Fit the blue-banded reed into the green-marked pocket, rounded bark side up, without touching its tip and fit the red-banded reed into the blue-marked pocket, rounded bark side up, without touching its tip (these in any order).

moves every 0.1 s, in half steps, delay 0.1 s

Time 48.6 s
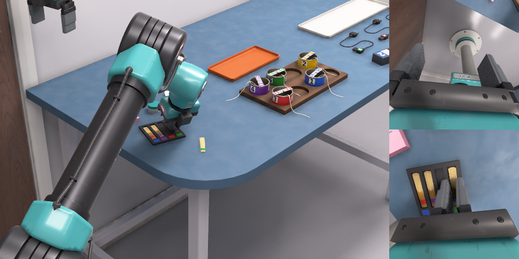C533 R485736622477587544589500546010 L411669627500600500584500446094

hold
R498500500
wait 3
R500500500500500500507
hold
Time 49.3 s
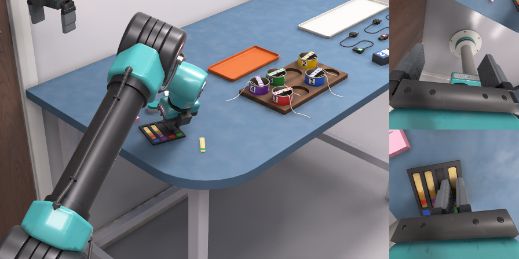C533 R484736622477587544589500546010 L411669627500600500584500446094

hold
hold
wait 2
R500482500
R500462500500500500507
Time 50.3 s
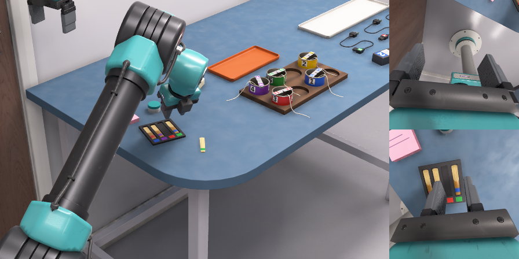C533 R485723620477586545589500546037 L411669627500600500584500446094

R506468466
R506472466500500500518
R506474466
R506474466500500500518
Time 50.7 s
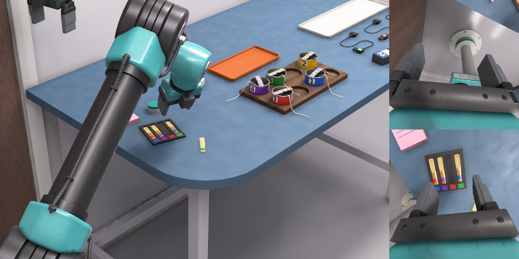C533 R487717612477586545589500546064 L411669627500600500584500446094

R508474466
R508474468498500502516
R506476468
R506478470500500500508
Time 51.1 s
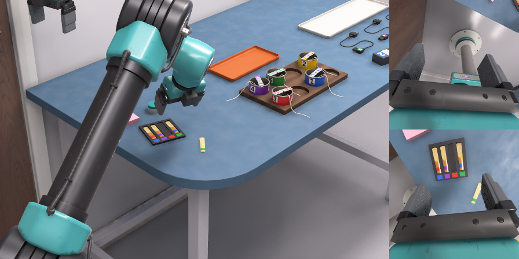C533 R488712606477587544589500546089 L411669627500600500584500446094

R505482478
R503488486
hold
R500498498
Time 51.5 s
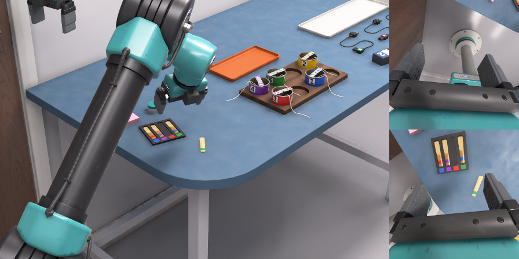C533 R489708602477586545589500546094 L411669627500600500584500446094

hold
hold
hold
hold
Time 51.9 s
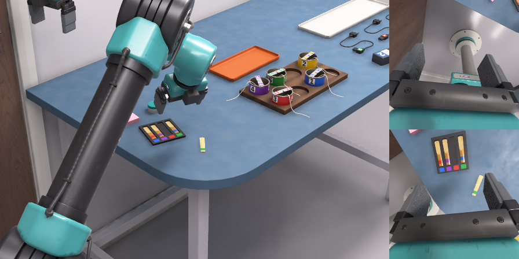C533 R489708602477586545589500546094 L412669627500600500584500446094

hold
hold
hold
hold
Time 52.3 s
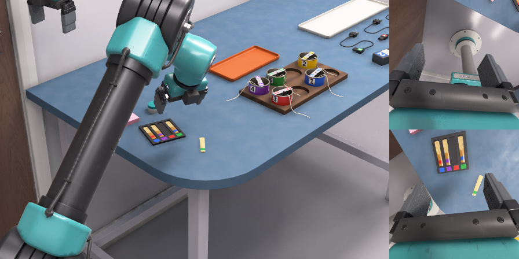C533 R489708602477586545589500546094 L412669627500600500584500446094

done
